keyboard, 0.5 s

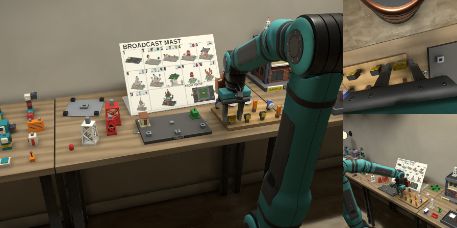R 228 659 1174, 0 100 -1, -96 0 -27, 48. Camera 707, 0 48 88, 100 0 0

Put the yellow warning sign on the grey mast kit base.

> a1 x26
